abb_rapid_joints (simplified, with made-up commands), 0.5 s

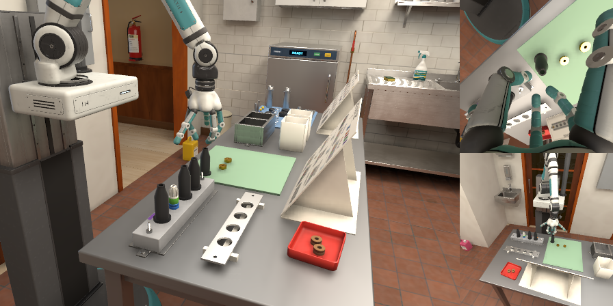R joints -22 21 128 -1 31 23, 436 150 1002, 0 -1 -100, 100 1 0, 37, tips 0 -26 147, 113 -36 129, 16 21 147, -16 21 147, -113 -37 129. Torso joints 798. Base. Camera 837 -796 1348, -29 89 -36, 94 33 4
MoveAbsJ [-22.0,21.0,128.0,-1.2,31.3,22.6], v10, fine, tool0;
g_MoveTo 36.7;
Set_thumb [0.0,-26.2,147.1];
Set_index [112.5,-36.5,129.2];
Set_middle [15.6,21.2,146.8];
Set_ring [-16.0,21.2,146.7];
Set_little [-113.0,-36.5,128.8];
Set_torso [797.9];
Set_base [0.0,0.0,0.0];

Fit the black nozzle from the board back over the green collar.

MoveAbsJ [-23.8,23.6,127.2,-0.2,29.2,23.6], v50, fine, tool0;
g_MoveTo 37.4;
Set_thumb [0.0,-25.6,147.0];
Set_index [112.0,-36.3,129.9];
Set_middle [15.7,21.3,146.8];
Set_ring [-16.0,21.1,146.7];
Set_little [-112.5,-37.0,128.9];
Set_base [-0.1,0.0,0.0];
